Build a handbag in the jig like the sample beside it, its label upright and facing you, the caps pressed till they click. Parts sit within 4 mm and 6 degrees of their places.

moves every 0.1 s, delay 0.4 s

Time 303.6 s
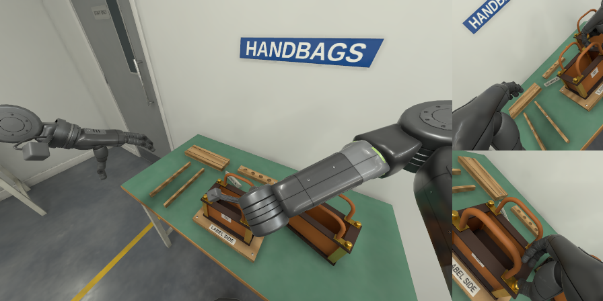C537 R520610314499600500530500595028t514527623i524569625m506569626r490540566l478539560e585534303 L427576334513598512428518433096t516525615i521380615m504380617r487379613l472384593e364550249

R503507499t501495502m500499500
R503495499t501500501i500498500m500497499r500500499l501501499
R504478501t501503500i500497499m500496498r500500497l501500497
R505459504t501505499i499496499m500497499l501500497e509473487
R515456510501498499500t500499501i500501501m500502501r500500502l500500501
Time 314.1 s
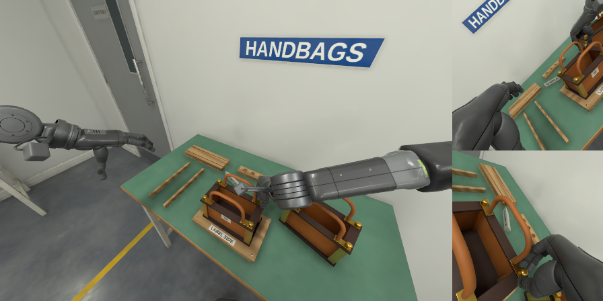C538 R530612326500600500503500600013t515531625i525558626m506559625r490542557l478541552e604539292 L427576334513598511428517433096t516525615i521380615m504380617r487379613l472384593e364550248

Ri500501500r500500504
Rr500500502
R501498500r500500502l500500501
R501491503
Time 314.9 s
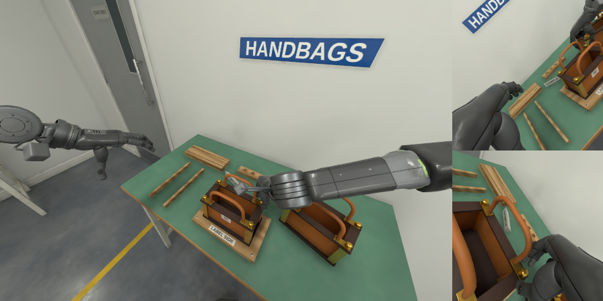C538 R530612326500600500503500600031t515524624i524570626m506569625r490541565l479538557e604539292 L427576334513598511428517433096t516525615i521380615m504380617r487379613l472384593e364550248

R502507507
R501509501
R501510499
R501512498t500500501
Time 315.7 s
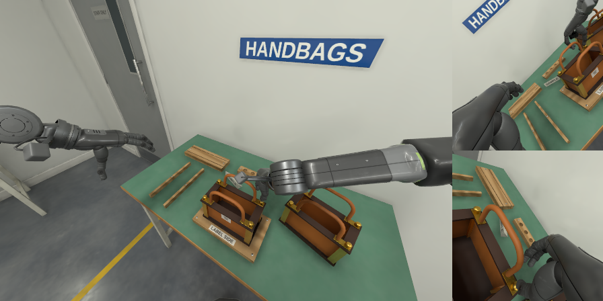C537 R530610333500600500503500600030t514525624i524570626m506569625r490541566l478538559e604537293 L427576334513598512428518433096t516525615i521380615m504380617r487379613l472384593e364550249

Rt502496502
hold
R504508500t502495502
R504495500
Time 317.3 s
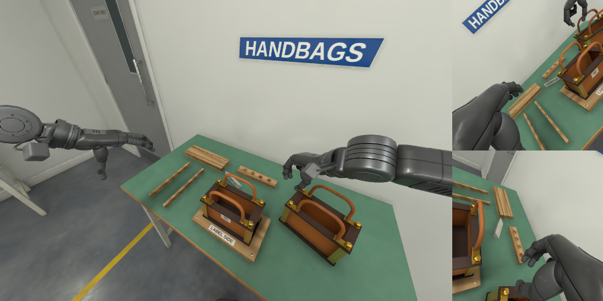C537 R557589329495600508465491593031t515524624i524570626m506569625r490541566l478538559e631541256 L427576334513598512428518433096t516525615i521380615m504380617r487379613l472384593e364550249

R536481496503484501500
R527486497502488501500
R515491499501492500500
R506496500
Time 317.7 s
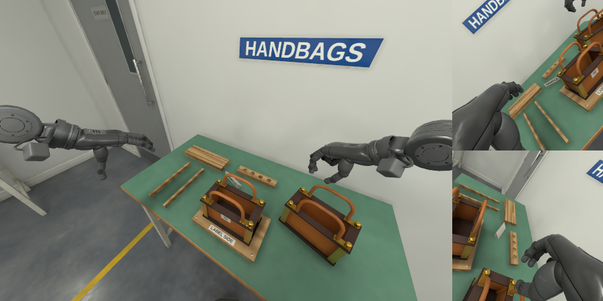C537 R574580328490599512443485581031t515524624i524570626m506569625r490541566l478538559e636548240 L426576334513598512428518433096t516525615i521380615m504380617r487379613l472384593e364550249

hold
R500500500500500500500
hold
R500500500
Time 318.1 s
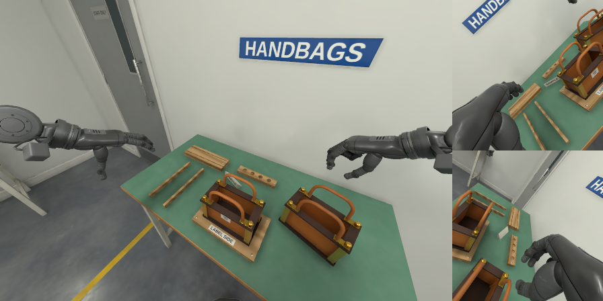C537 R581576327488598513434483573031t515524624i524570626m506569625r490541566l478538559e637550237 L426576334513598512428517433096t516525615i521380615m504380617r487379613l472384593e363550249

hold
hold
R499500501
hold
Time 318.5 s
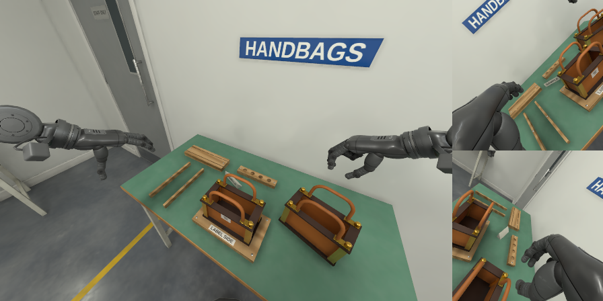C537 R581576327488598513434483573031t515524624i524570626m506569625r490541566l478538559e637550237 L427576334513598512428517433096t516525615i521380615m504380617r487379613l472384593e364550249

hold
hold
hold
hold
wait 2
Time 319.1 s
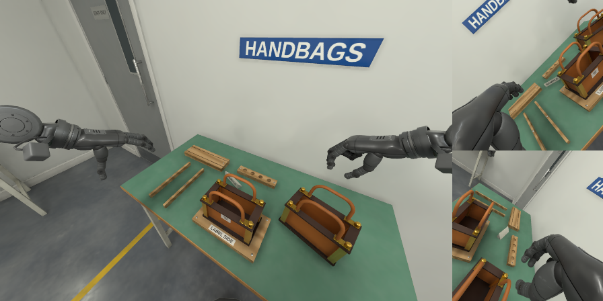C537 R581576327488599513433483573031t515524624i524570626m506569625r490541566l478538559e637550237 L427576334513598512428517433096t516525615i521380615m504380617r487379613l472384593e364550249

hold
hold
hold
hold
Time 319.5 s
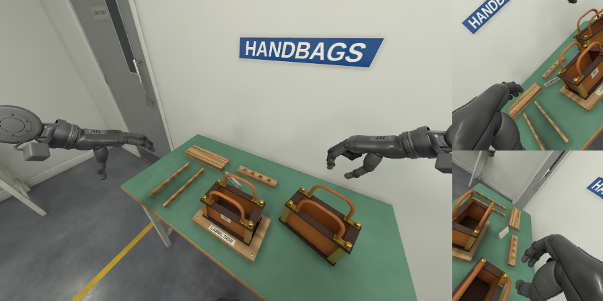C537 R581576327488599513434483573031t515524624i524570626m506569625r490541566l478538559e637550237 L427576334513598512428517433096t516525615i521380615m504380617r487379613l472384593e364550249

hold
hold
hold
hold
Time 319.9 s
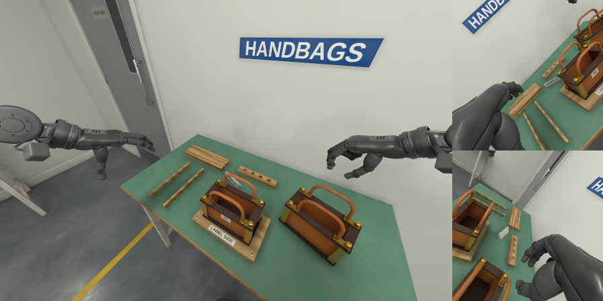C537 R581576327488599513434483573031t515524624i524570626m506569625r490541566l478538559e637550237 L427576334513598512428517433096t516525615i521380615m504380617r487379613l472384593e364550249

done
